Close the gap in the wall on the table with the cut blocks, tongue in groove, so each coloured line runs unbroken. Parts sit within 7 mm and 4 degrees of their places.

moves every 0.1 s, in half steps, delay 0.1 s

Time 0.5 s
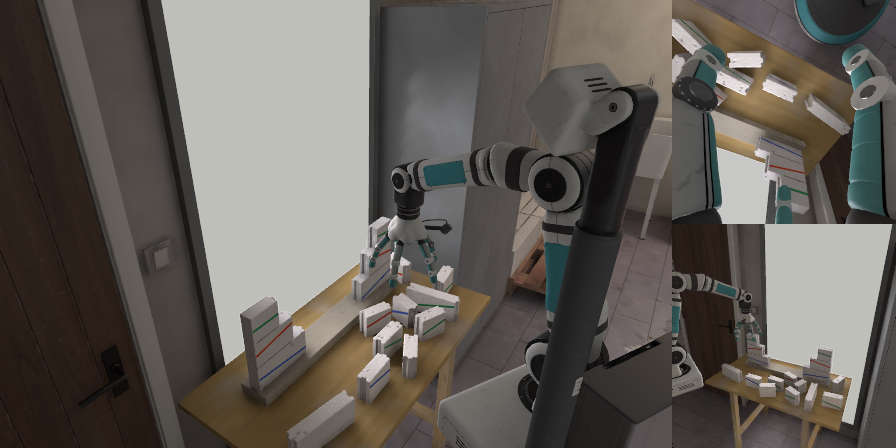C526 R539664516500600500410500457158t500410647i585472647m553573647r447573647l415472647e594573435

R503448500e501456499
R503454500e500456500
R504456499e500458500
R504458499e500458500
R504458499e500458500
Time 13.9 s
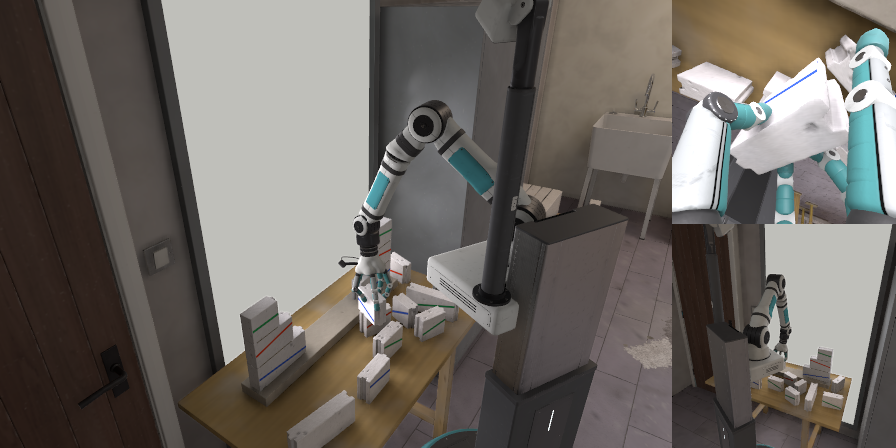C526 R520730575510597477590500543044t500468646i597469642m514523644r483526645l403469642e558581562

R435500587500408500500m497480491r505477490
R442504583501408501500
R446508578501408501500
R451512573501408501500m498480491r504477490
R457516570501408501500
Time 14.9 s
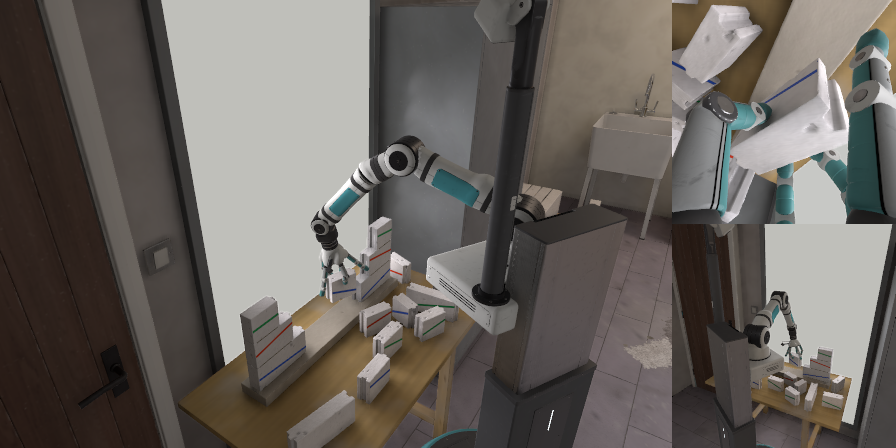C526 R495738616521597513447500585044t500468646i597469642m515523644r483526645l403469642e545606570

R524530490499476501500
R520516488499490501500
R510504493t500527485m500479490r502476490
hold
hold
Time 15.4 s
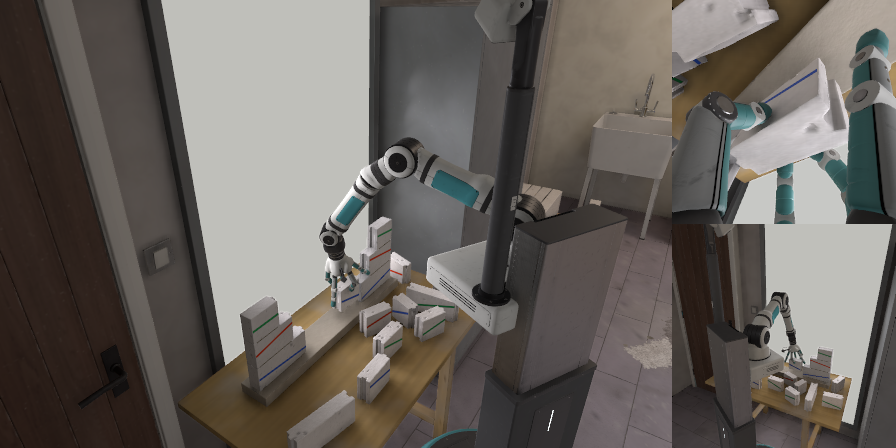C526 R499746615517597517429500570044t500468646i597469642m515523644r483525645l403469642e545607570

R503498500
R506508506500496500500m501480491r501477490
R509520511499492499500
R513526513499494499500
R514526514
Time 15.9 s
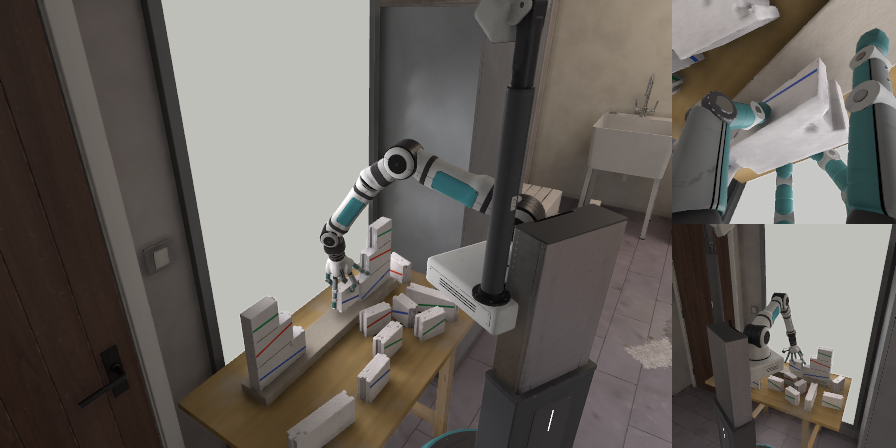C526 R499749616517597517427501568044t500467646i597469642m515522643r483525645l403469642e544609571

R511518511
R510514507m502480492r500477491
R506510503
R504508501
hold
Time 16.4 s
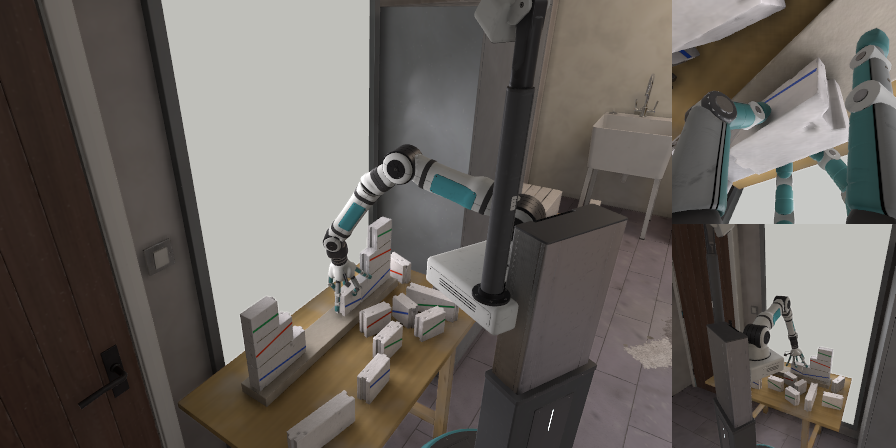C526 R501755619517597517427501568044t500467646i597469642m515522644r483525645l403469642e544614574

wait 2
Rm503480492r499477491
hold
R504498499t500515494i501500499m499490496r501489496l499500499
Rt500501500i501500500m499500500r500499500l499500500
R501496499t500499500i501500500m500501500r499500500l499500500
R501494499m501500500r499500500
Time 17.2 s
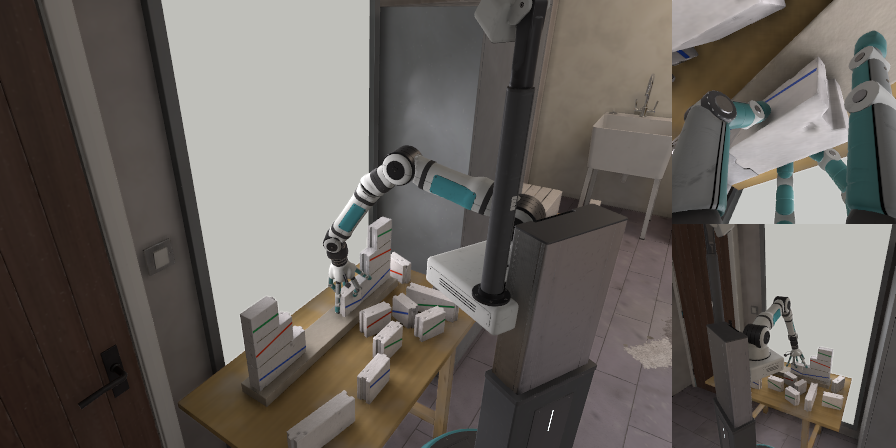C526 R501755619517597517426501568045t500466646i596469643m515523644r483526645l404469643e544614574

Rt500500499m501500500r499500500
R503494500t500500499i501499499m502501500r498501500l499499499
R501486496t500496500i503499498m505504500r495504500l497499498
R497472492t500490500i510497493m509510501r491509500l490497493
R496456479t500490501i508497494m509511502l492497494
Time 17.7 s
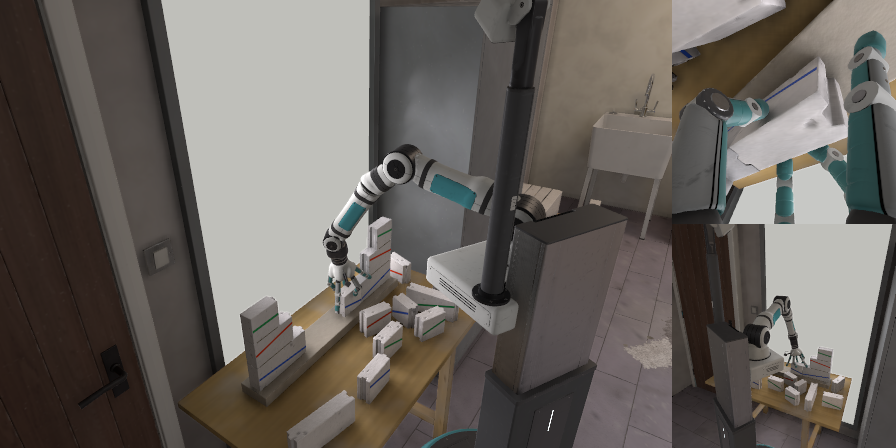C526 R501753619518597517427501568055t500462646i596469643m518526644r479529646l404469643e544613574

R495440465501498501500t500495501i511496491l489496491
R502440435501498499500i506498495l494498495
R513454398501496499500i509497493r500501501l491497493
R523472371501496499500
R529486361501496499500i504499496l496499496
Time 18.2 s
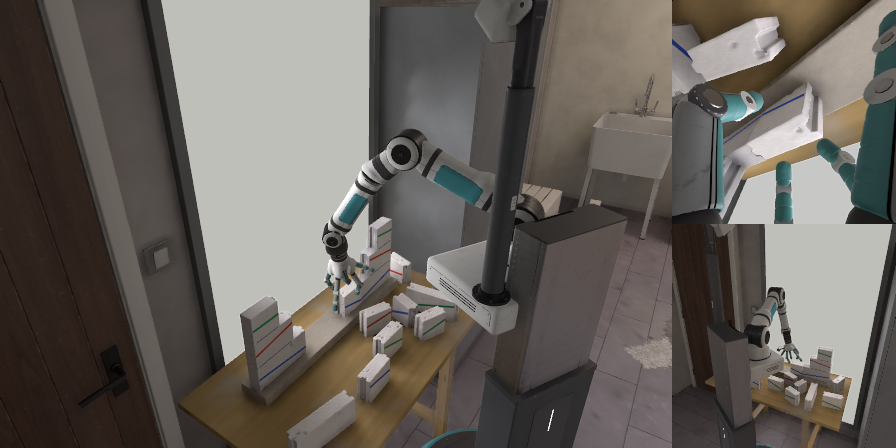C526 R502741601517597519425500566074t500455647i610464632m526536646r473536646l390464632e545599564

R532498358501494499500
R535506358501494499500i503499497l497499497
R534512360501496499500
R535516361500496500500
R535520361500494500500
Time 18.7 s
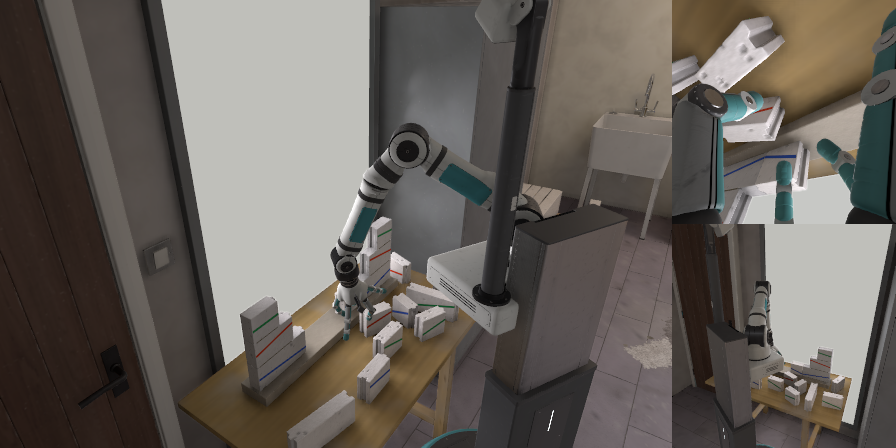C526 R509742568517596522422500563074t500455647i611464631m526536646r474536647l389464631e543590544

R535522361
R535528367499496499500
R532532378497496500500
R526534402497496500500
R516530438
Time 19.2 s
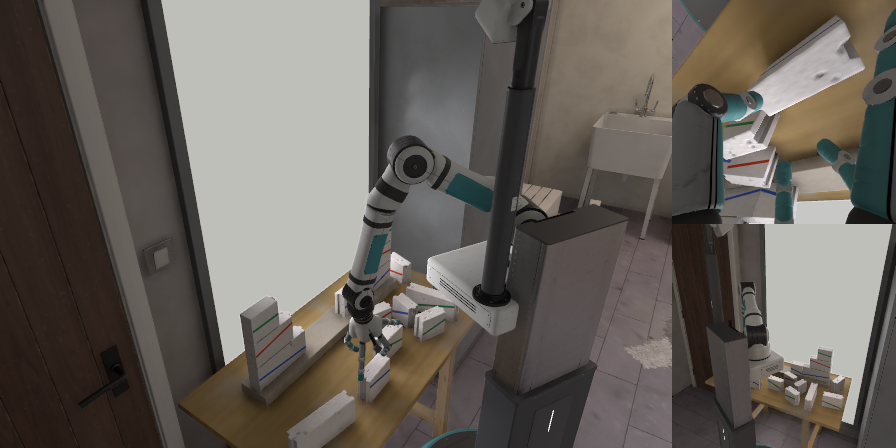C526 R518749529516596523419500559074t500455647i612464630m526536646r474536647l388464630e541592521

R510522470
R504510490
hold
hold
hold
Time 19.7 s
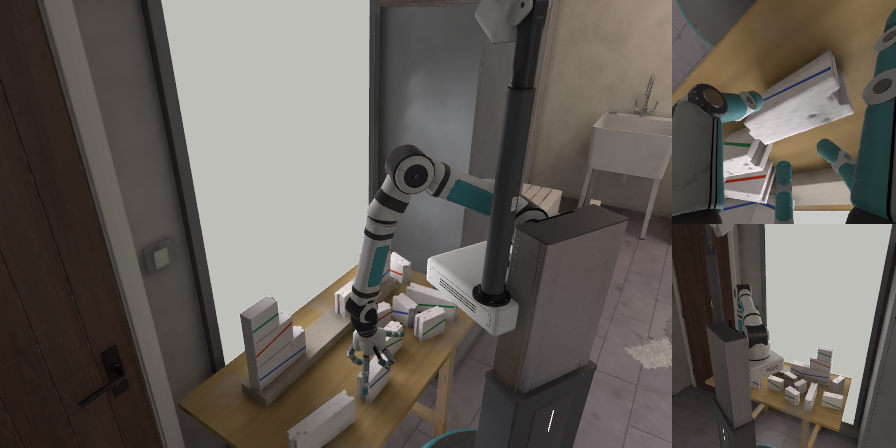C526 R520753523516596523419500559074t500455647i612464630m526536646r474536647l388464630e539595514

R500514503t500504500i501500499m498498501r502497500l499500499
R500532503t500508500m496495501r504494500
R500546503t500510500m495492500r506491500
R499546501t500511500i502499498m494491500r507491500
R501536501t500506500m494491500r505494500l498499498
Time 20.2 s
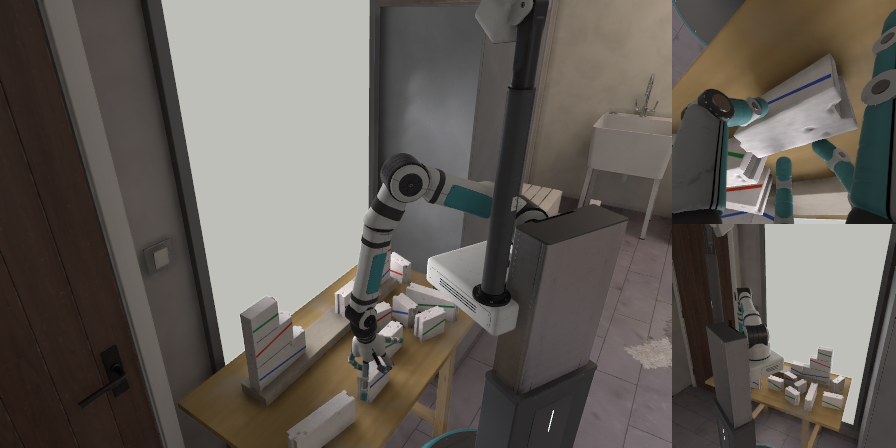C526 R519761524517596522419500559058t500464647i611464631m522530647r478530647l389464631e536601514

R503520500t500506500m497496500r501499500
Rt500506498i501500499m498496498r503495498
Rt500517492i498501502m493488493r508486493l501500501
Rt500525486i495502505m488481489r513479489l505501504
Ri493502506m489481490l507502506
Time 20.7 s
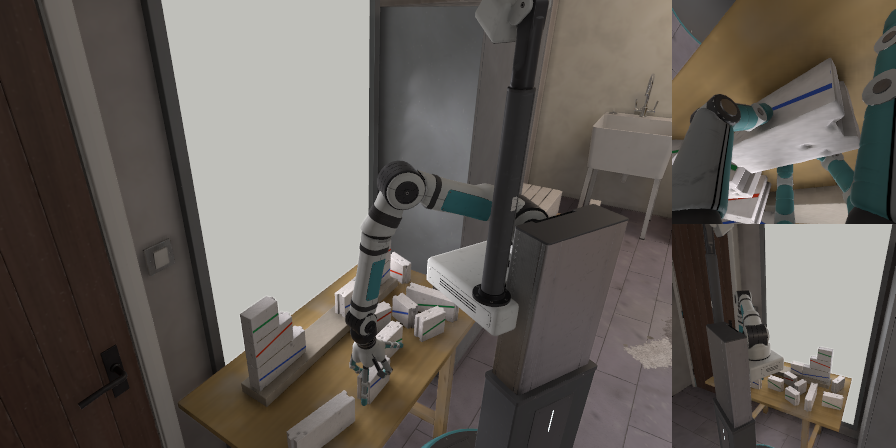C526 R519765524517596522419500559047t500469646i611464631m518526646r482527646l389464631e534605514

R500496500t500526485i492502506m489480489r512479488l506502505
R500482500i493502505m489479489r512478488l506502505
R501460501t500526485r512477488l506502504
R500426506t500527485i494502504m488478489
R495402514i494502504m489478488r511476487l503501502
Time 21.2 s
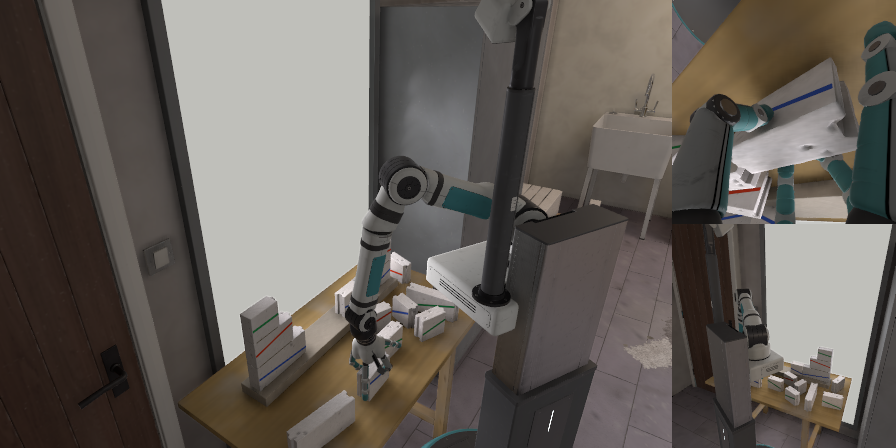C526 R519759524517596522419500559046t500470646i601467639m517526646r483526646l399467639e536602514

R481392534l505502503
R470402557
R456428583
R446454601i498501501m490478489r510476488l504501502
R439476611
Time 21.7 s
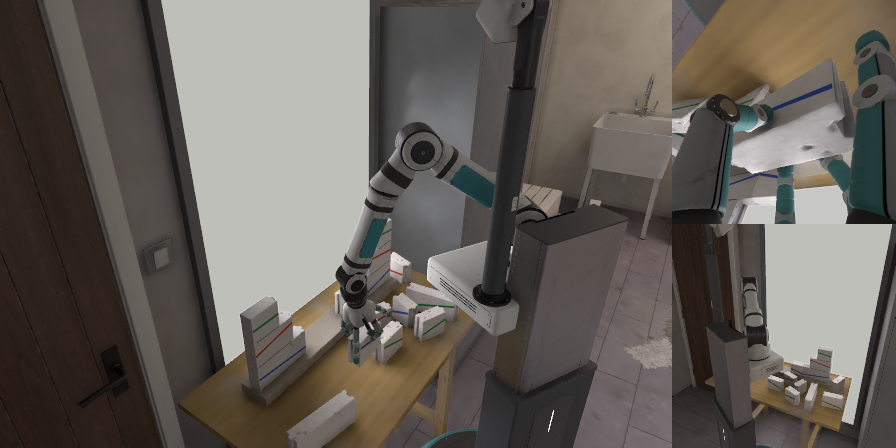C526 R511737538516596522419500559046t500470646i595469643m517526646r483526646l405469642e545584524

R438494612501502501500
R439508611i498500501l503501501
R439518611503502500500
R438524610m491477489r509476488l503501501
R440530607500502500500
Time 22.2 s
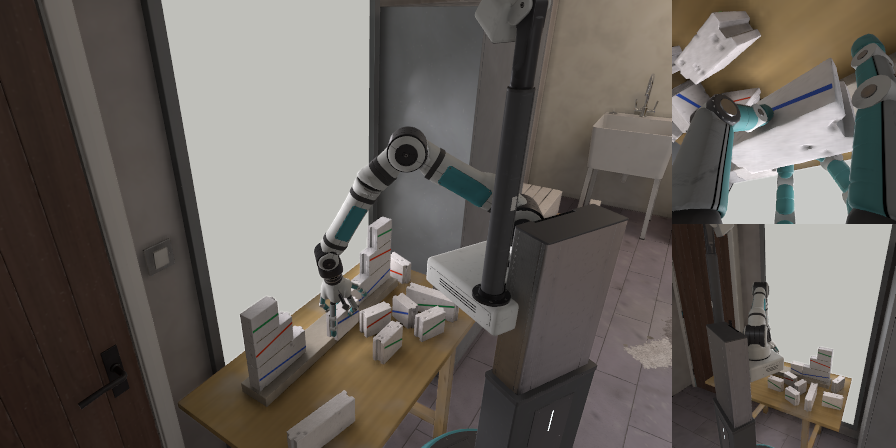C526 R494738568517596522420501560046t500470646i593470644m517526646r483526646l410470644e542592541

R447532597
R454530584
R465522558
R479514536
R492504514
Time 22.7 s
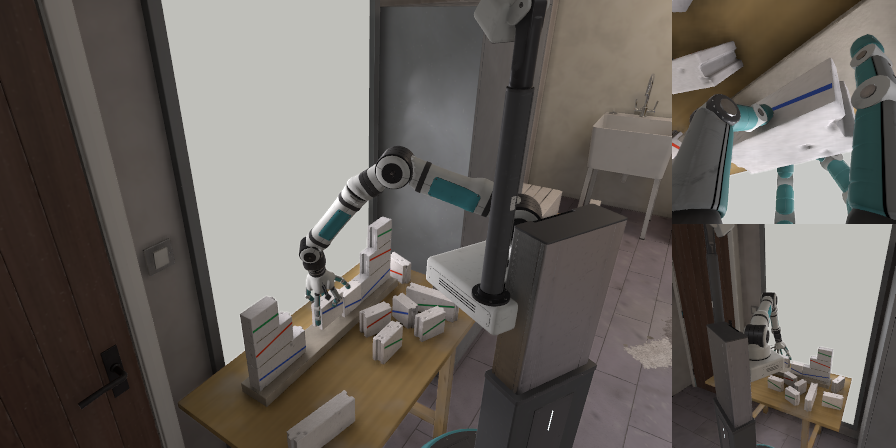C526 R482746590518596521420501561046t500470646i592470644m517526646r483526646l411471645e537608554

hold
R503496497501500501500m492477489r508475488
hold
hold
R506508506
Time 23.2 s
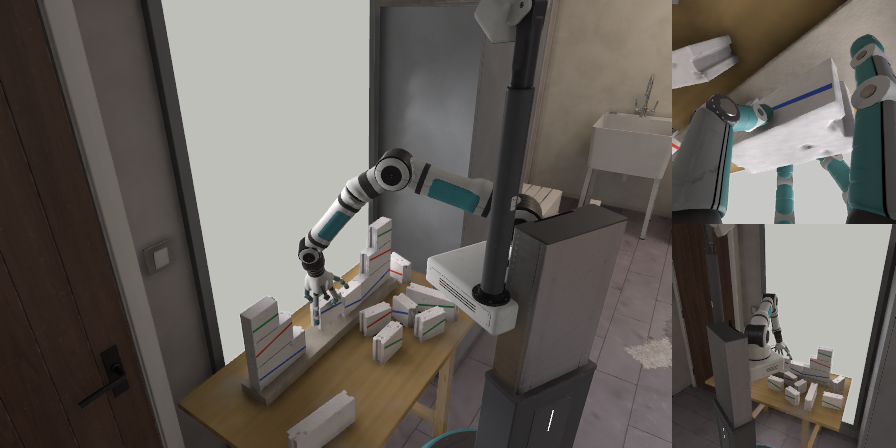C526 R481746591517596522420500561046t500470646i592470644m517526646r483526646l411471645e536610555

R510522510
R513528513
R510524513
R511518511m493477489r507475488
R510514507
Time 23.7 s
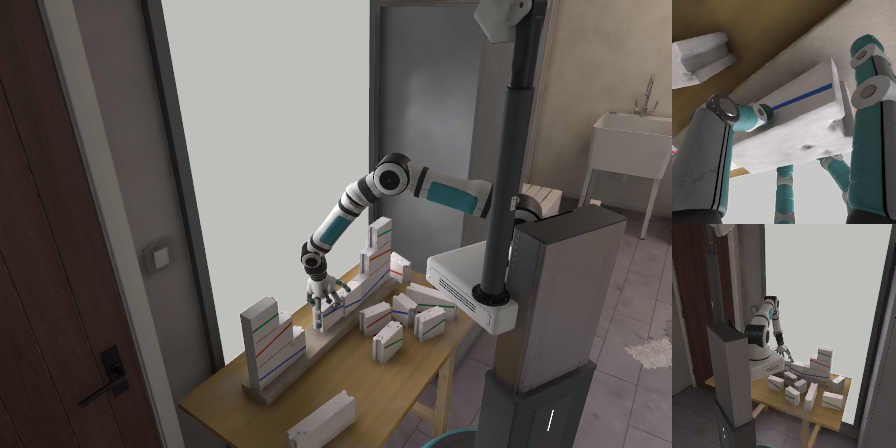C526 R483753594517596522420500561046t500470646i592470644m517526646r483526646l411471645e536614557

R506510503
R501506501
R503502500
hold
Rt500528484m494476489
hold
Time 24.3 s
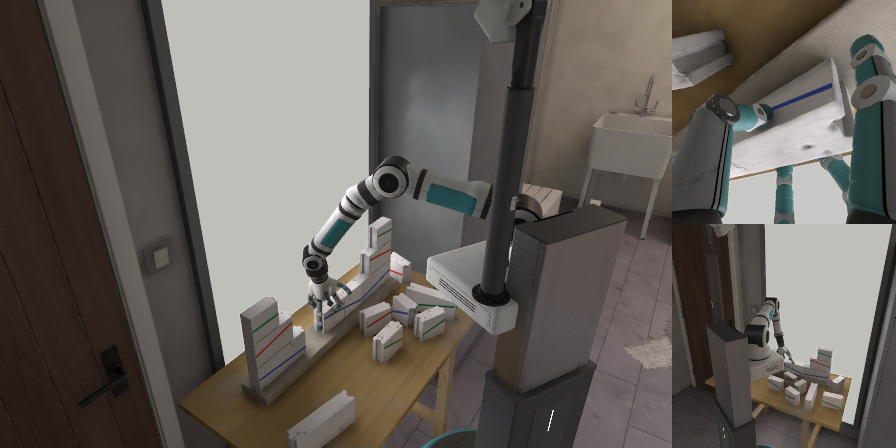C526 R484755595517596522420500560045t500469646i592470644m517525646r482525646l411471645e535617558

R504500499t500522489m492484493r508483492
R504498499t500508497m498494498r502493498
Rt500499500m500501500r499500500
R503496500r499500500
Rm501500500r499500500
R503494500t500500499m501500500r499500500
R503490500t500498500m502502500r498502500
R503478500t500493500i507498496m505506500r495505500l492498496
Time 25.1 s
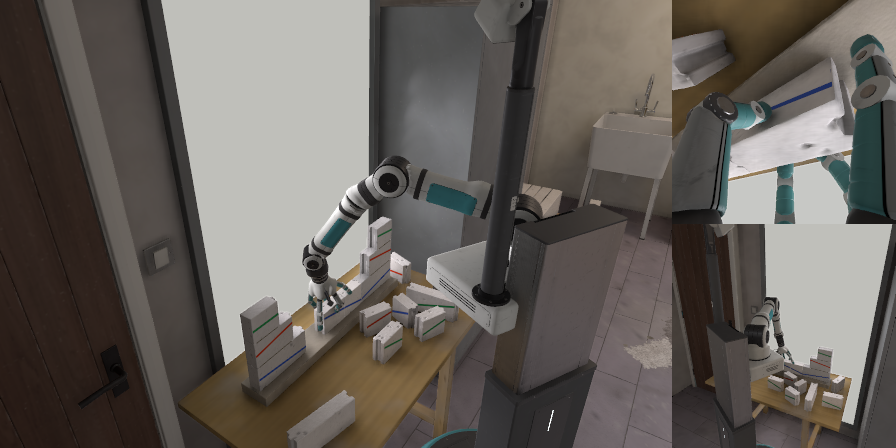C526 R484755595517596522420500560050t500467646i592470644m518527646r482527647l411471645e535617558

R504464499t500489500i512496492m507508500r493508500l487496492
R513448501497506503500t500489500i512497492m508509500r492509500l487496492
R528440505493518507500t500492500i511497492l488496492
R564450515485542516500i510497492l491497494
R599470521479566524500l493498494
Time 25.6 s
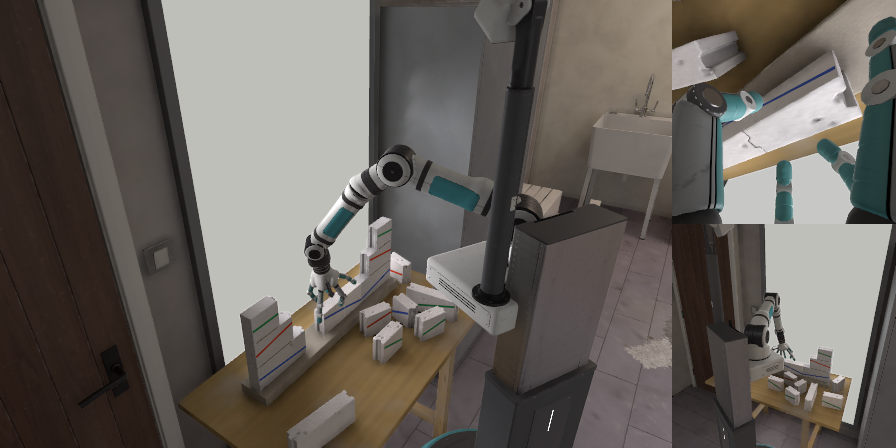C526 R486747595516597520422500563073t500455646i603466637m526536646r474536647l399467638e539607559

R625490527482582527500i504499496l494498495
R636502527489590523500i502499498
R640514525495594514500
R639522527497594503500
R635526525498592490500
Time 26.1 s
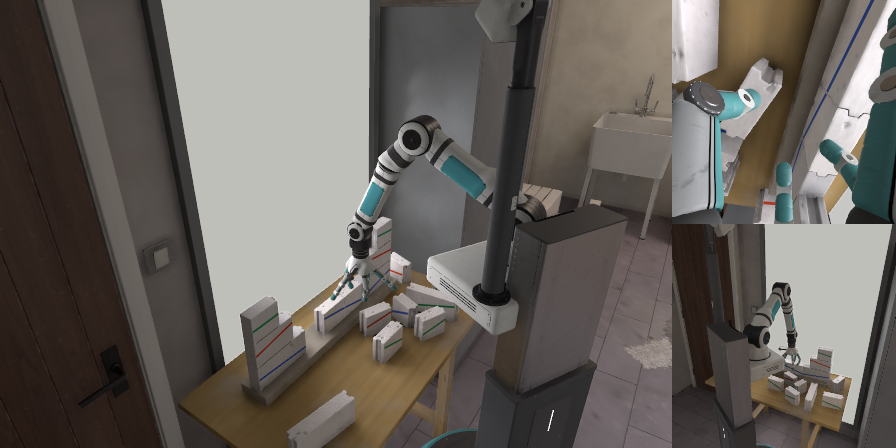C526 R517743602501600501488500599079t500452646i613463629m528538646r472538647l388463629e556591572

R629526525494590480500
R619528524488582475500
R608528524486572472500
R578520517486552478500
R550510509487532485500
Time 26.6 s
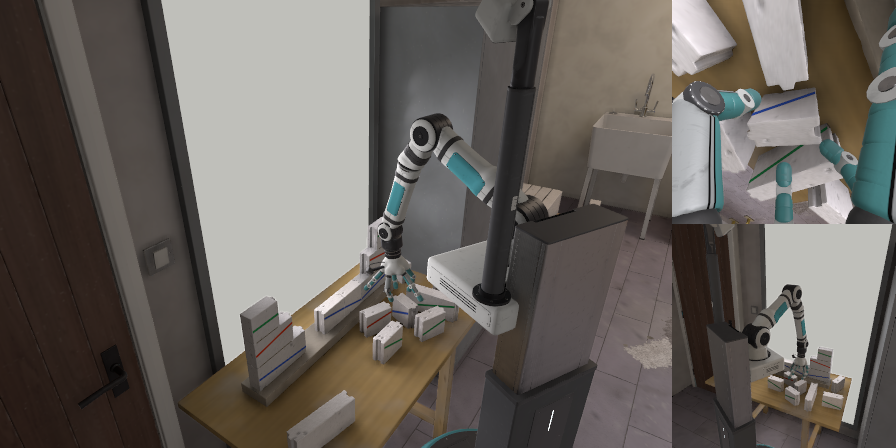C526 R550751608514598488562501579079t500452646i613463629m528538646r472538647l387463629e566595586

R523504503494516492500
hold
hold
hold
R503514500t500502500m499499500r501499500
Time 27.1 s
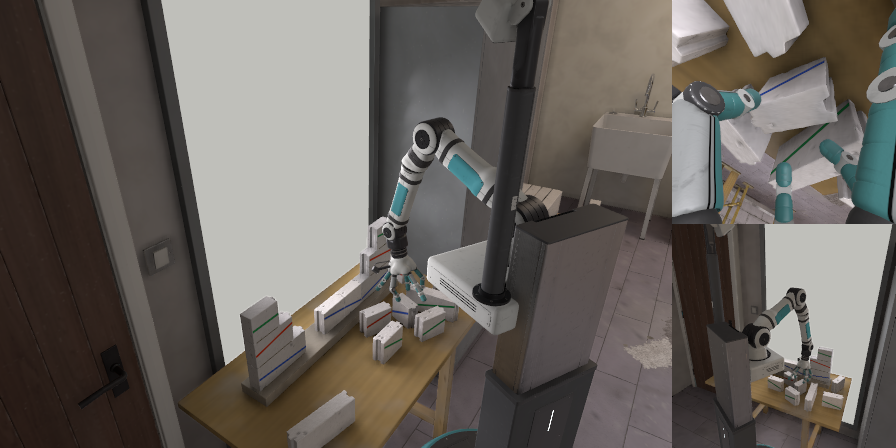C526 R557753609519596480574500568079t500452646i613463629m528538646r472538647l387463629e568598591

R503532500t500505500m497496500r503496500
R503544500t500508500m495493500r505493500
R500546500t500510500m494492500r506491500
R501536499t500511500m493491500r507491500
R501520499t500511500m493491500r507491500
